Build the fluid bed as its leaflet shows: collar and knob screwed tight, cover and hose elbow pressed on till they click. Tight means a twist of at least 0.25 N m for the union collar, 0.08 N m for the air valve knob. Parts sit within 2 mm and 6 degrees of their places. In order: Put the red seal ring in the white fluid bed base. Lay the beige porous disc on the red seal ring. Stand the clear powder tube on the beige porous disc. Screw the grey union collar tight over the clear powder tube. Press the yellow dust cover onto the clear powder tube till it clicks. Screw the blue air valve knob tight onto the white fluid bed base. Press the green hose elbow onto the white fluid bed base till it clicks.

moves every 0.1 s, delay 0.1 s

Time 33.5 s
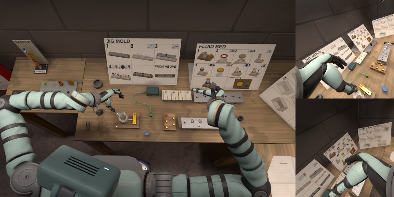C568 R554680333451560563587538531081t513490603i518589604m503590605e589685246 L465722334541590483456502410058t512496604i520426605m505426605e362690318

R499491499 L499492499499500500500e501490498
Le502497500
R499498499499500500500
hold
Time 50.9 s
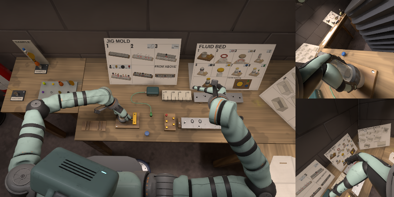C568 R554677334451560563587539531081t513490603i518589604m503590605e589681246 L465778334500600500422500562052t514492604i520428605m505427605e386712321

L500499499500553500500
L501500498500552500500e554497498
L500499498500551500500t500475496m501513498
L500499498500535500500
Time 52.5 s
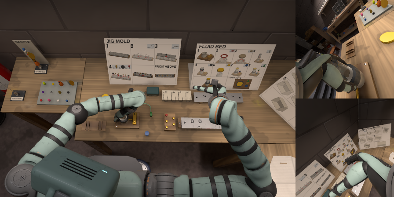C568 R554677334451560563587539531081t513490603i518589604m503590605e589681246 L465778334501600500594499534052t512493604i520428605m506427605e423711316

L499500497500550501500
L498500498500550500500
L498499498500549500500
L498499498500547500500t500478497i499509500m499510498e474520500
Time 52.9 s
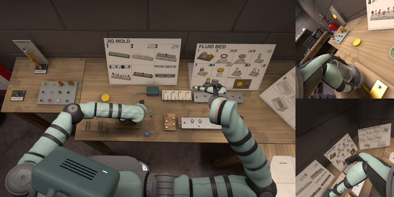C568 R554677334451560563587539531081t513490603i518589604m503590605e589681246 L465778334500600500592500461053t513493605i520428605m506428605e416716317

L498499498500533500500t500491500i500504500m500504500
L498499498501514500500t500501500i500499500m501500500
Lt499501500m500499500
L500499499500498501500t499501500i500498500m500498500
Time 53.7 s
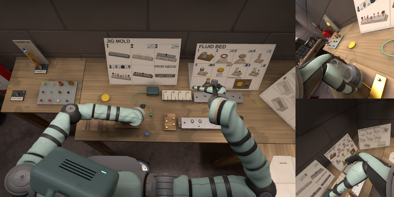C568 R554677334451560563587539531081t513490603i518589604m503590605e589681246 L465779334500600500598500479067t513500605i521421605m506421606e419712317

L499498500500450500500t500503500m500498500
L499498500500450500500
L498498499500451499500
L498498499500451499500
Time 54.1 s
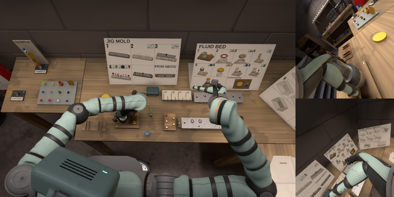C568 R554677334451560563587539531081t513490603i518589604m503590605e589681246 L465778334500600501585500553073t513504605i520418605m506418606e425709316

L498498499500450499500
L498498499500450499500e479508507
L498499499499451499500
L498500498499451499500
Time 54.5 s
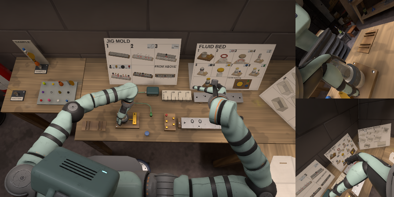C568 R554677334451560563587539531081t513490603i518589604m503590605e589681246 L465778334500600500523500597073t513504605i520418605m506418606e416711319

L498499498500451500500
L498498499500450499500e453502507
L498498499500450499500
L498499498500451499500
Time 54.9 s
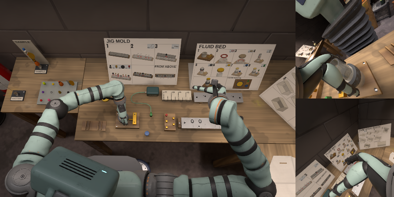C568 R554677334451560563587539531081t513490603i518589604m503590605e589681246 L465778334499600500448499586073t513504605i520418605m506418606e396712322

L498499498500451498500e454498498
L498499498501451498500
L499499499501454499500
L499498498501459499500
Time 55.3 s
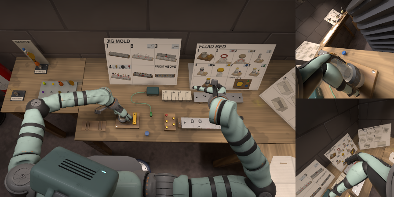C568 R554677334451560563587539531081t513490603i518589604m503590605e589681246 L465779334499600500404499527073t513504605i520418605m506418606e380707321

L499498497501466499500t500497500i500504500m499503500e496470505
L500498497500481498500t500491500i500509500m499509500
L500498497t500489500i500512500m500512500
Lt500490500i500510500m500510500
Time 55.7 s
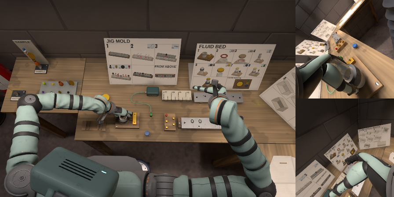C568 R554677334451560563587539531081t513490603i518589604m503590605e589681246 L465778334500600500400500495057t513496605i520427605m505427606e378700322

L498499499500506500500t500503500i501500500
L498499499501521501500t500493500i500503500m500503499e500519497
L498499499501534501500t500481499i499509500m500508498
L498499498499542500500t501471496i499515499m500514497
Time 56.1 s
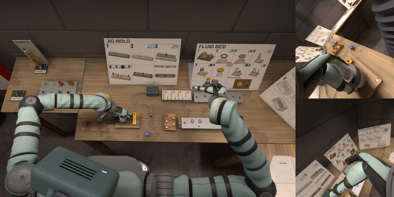C568 R554678334451560563587539531081t513490603i518589604m503590605e589681246 L465778334499600501403499523054t513494605i520427605m505428605e379706321

L499499498499547499500t502473496i499516499m500515497
L499499498500549499500t503473495i499518498m500517496
L499498498500550500500
L499498498501551501500i499517498
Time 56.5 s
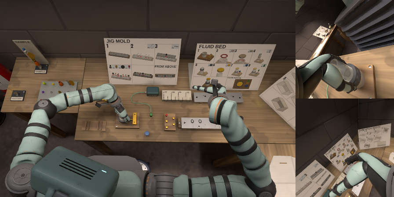C568 R554677334451560563587539531081t513490603i518589604m503590605e589681246 L465778334501600500444501583052t512493605i520428605m505429605e394713321

L498498499501551501500t503472495m500515497e552495497
L498498499501550501500
L498498499501550501500
L498498499501550501500
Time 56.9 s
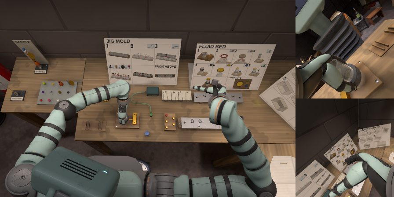C568 R554677333451560563587539531081t513490603i518589604m503590605e589681246 L465779334501600499519500598052t513494605i521429605m504429605e415712319

L498498499501550501500
L498498500501550501500e523494491
L498498500501550500500
L499498500501550500500
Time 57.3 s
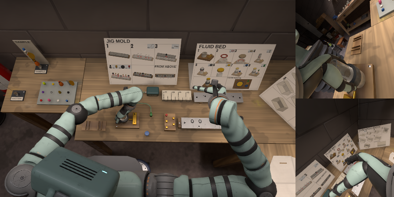C568 R554677333451560563587539531081t513490603i518589604m503590605e589681246 L465779334501600499582500557052t513494605i521429605m504429605e424711316

L499498500501550500500
L499498500501550500500e490503503
L499498500501550500500
L499498499501550500500
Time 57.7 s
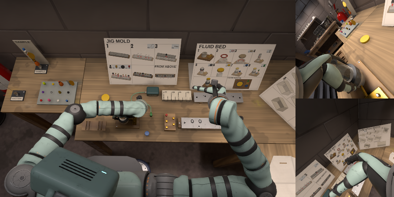C568 R554677333451560563587539531081t513490603i518589604m503590605e589681246 L465779334500600499599500483052t512494605i520429605m504429605e420713317

L500498499501549499500e472519501
L500497499501535499500
L500497499501515500500
L500498499
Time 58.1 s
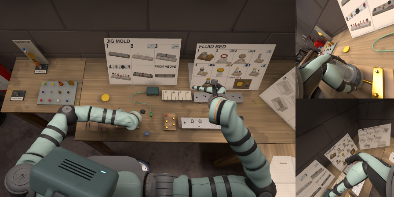C568 R554677334451560563587539531081t513490603i518589604m503590605e589681246 L465779334500600500577500436052t512494605i521429605m504429605e411719317

L500498499500500500500
hold
Lt503473496i498515498m501514497
Lt501487499i499507500m501507499
L500497499500501500500t501500500i501500500m499500500
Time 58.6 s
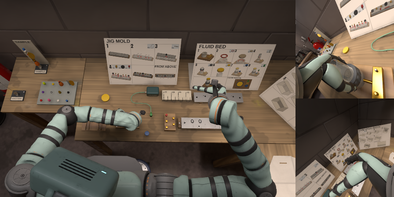C568 R554677334451560563587539531081t513490603i518589604m503590605e589681246 L465779334500600500577500436052t512494605i520429605m504429605e411719317

Lt500501500i500499500m500499500
L500498499500499499500t500501500i500499500m500499500
L500498499500485499500t500502500i500498500m500498500
L499499499500465500500t500503500i500497500m500497500
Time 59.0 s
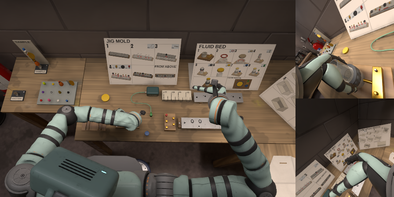C568 R554677334451560563587539531081t513490603i518589604m503590605e589681246 L465778334500600500578500438057t512496605i520426605m504427605e412718317

L499499499500453500500t500508500i500492500m501491500
L499498499500450500500t500506500
L499497499499450500500m501495500
L498497500499450499500
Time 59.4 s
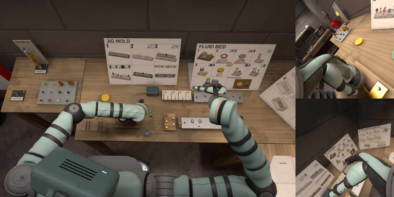C568 R554678334451560563587539531081t513490603i518589604m503590605e589681246 L465779334500600500600500504072t512503605i521419606m505418606e424710316

L498498499500450499500t501500500
L498498499500450500500
L498499499500451500500
L498499499500451499500e481508507
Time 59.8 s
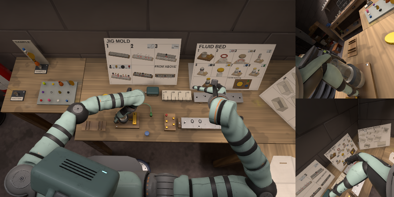C568 R554677334451560563587539531081t513490603i518589604m503590605e589681246 L465778334500600500568500573072t513503605i521418605m505418606e424709317

L498498499500451499500
L498499499500451499500
L498499499500451499500
L498499498499451499500
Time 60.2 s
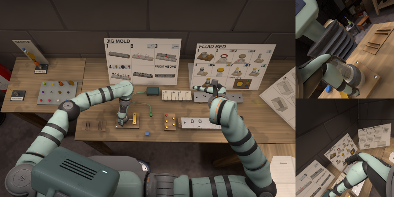C568 R554677334451560563587539531081t513490603i518589604m503590605e589681246 L465778334500600501498499600072t513503605i521418605m505418606e408712321

L498498498499463499500t500494500i499506500m500505500
L499498499500483499500t500488500i499511500m500511500
L499499499t500489500i500511500m500511500
L499499498500501499500t500499500i500499500m500500499
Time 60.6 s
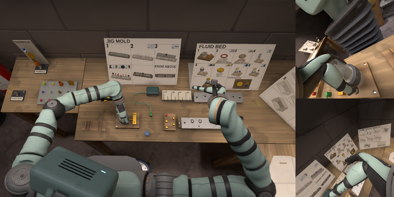C568 R554677333451560563587539531081t513490603i518589604m503590605e589681246 L465778334500600500455500590057t513495605i520426606m505425606e398713321

L499499499500515500500t500492500i500503500m500502499
L499499499500535500500t501480499i499508500m500507499
L499499499500547500500t501471495i499514499m500513498
L500499498501551500500
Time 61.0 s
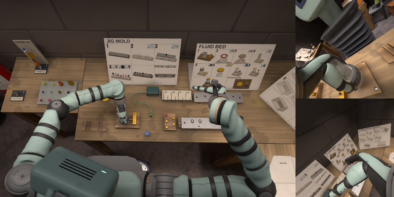C568 R554677334451560563587539531081t513490603i518589604m503590605e589681246 L465778334500600500489500599054t514493605i520427606m505427605e410713320

L500499498501552500500t501471494i499516498m500515497e541494489
L499499498501552500500
L499499498501551501500
L499499498501551501500
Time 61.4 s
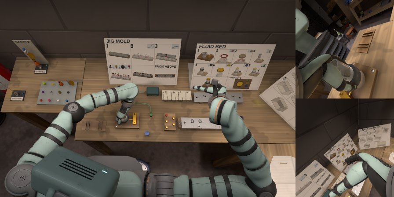C568 R554677333451560563587539531081t513490603i518589604m503590605e589681246 L465778334501600500562499579052t514492605i520428605m504428605e423711316

L499499499500551500500t500472495i499514499m501513498
L499499499500551500500t500474495i499513499m501512498e499497501
L499499499501551500500t500475495
L499499499501551500500t500476496i498512499m500511498
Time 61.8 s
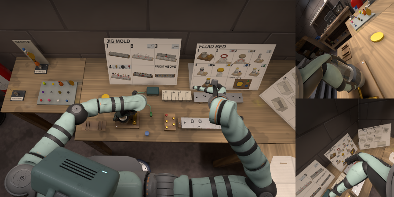C568 R554677333451560563587539531081t513490603i518589604m503590605e589680246 L465778334501600500599499513052t513492605i521428605m505428605e422711317

L499499499500551500500
L499499499500550500500t500478497i498511500m500510499
L499499499501537500500t500489499i500505500m501505500
L499499498501517500500t501500500i501500500m501500500
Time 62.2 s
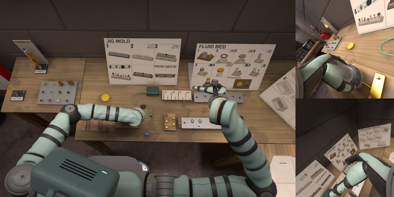C568 R554677334451560563587539531081t513490603i518589604m503590605e589681246 L465778334500600500581500442052t513492605i520428605m504428605e411719317

Lt500501500i500499500m500499500
Lt499501500i500498500m500498500
L499499499500485500500t499501500i500498500m500498500
L499499499500465500500t499503500i500497500m500497500
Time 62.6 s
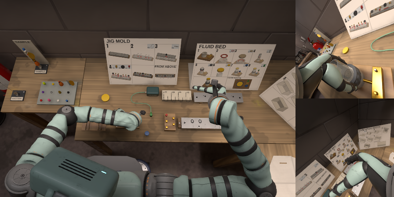C568 R554677334451560563587539531081t513490603i518589604m503590605e589681246 L465778334500600500579500438057t514495605i521426605m505426605e413718317

L499498500500453500500t500510499i500492500m500492500
L499498500500450499500t500510499i499493500
L499498499500450499500t500506500i499496500m501496500
L498498499499450500500t500501500
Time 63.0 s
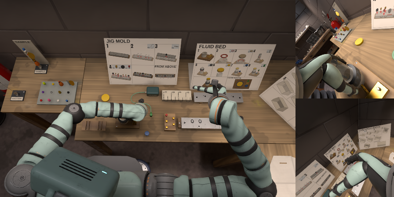C568 R554678334451560563587539531081t513490603i518589604m503590605e589681246 L465779334500600500600500504073t513504604i520418605m505418605e423710317

L498498499499451500500
L498497499500451499500t500498500i500501500
L499498499500451499500
L499499499500450500500e482508505
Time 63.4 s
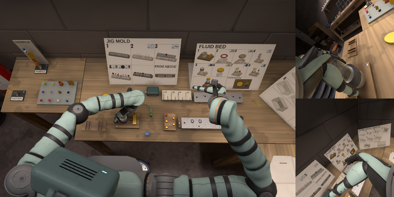C568 R554677334451560563587539531081t513490603i518589604m503590605e589681246 L465778334500600500569500573072t513503604i520418605m506418605e423709317

L498499499500450500500
L497499499500450499500
L498498499500451499500
L498499499500451499500t500498500m500501500
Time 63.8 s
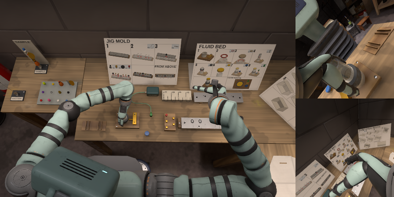C568 R554677334451560563587539531081t513490603i518589604m503590605e589681246 L465778334499600501498499600072t513503604i520419605m506418605e408712321

L498499498500463499500t500493500i500506500m500506500
L498498498500483498500t500487500i500511500m500512500
Li500511500m500512500
L499499499500502499500t500495500i500504500m500505500
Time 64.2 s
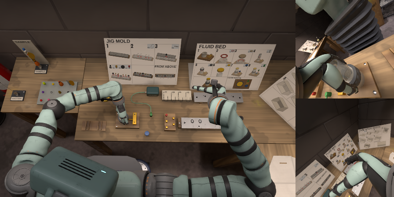C568 R554677333451560563587539531081t513490603i518589604m503590605e589681246 L465778334500600500455500589055t513494604i520427606m506426605e397713321

L499500499500516500500t500494500
L499500499500535500500t500482499i499506500m499507499
L499499499500546500500t501472495i499512499m499513497
L500499499501550500500t501470494i499514499m500514497e548494491
